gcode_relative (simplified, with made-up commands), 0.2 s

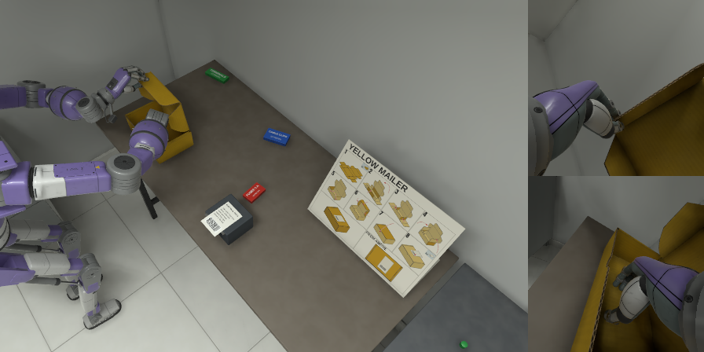R 562 -10 819, 0 -3 -100, 25 97 -3, 50, tips 15 14 124, 21 79 126, 4 79 125, -12 79 122. L 618 75 1041, 89 10 -46, -45 -5 -89, 0, tips 16 -37 124, 22 -50 125, 4 -51 123, -12 -52 120. Base. Camera 206 -1082 2026, 38 45 -81, 76 -65 0

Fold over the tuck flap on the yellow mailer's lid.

T1 G91 G1 X0.0 Y0.0 Z0.0 A0.0 B0.0 C0.0 S49.0
T2 G91 G1 X-2.6 Y-0.5 Z-10.6 A0.6 B-7.1 C0.0 S0.0
